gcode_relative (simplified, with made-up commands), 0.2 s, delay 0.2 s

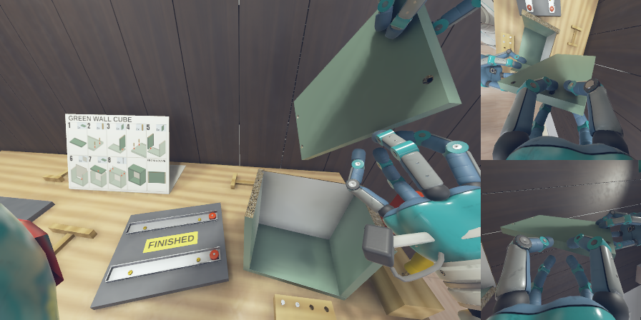R 404 13 372, 68 66 33, 39 -70 60, 31, tips 0 -24 121, 21 0 120, 0 21 120, -21 0 120. L 455 47 500, 18 31 -93, 0 95 32, 21, tips 0 15 121, 15 0 121, 0 -19 122, -18 0 121. Base. Head 36 34. Camera 147 52 478, 67 49 -57, 59 -81 0

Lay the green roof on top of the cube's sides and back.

T1 G91 G1 X9.7 Y9.1 Z4.3 A0.0 B0.0 C0.0 S45.5
T1 M100 (index) 2.6 0.0 0.2
T1 M100 (middle) 0.0 1.6 0.3
T2 G91 G1 X0.0 Y0.0 Z0.0 A0.0 B0.0 C0.0 S5.7
T2 M100 (index) 0.0 -1.0 0.1
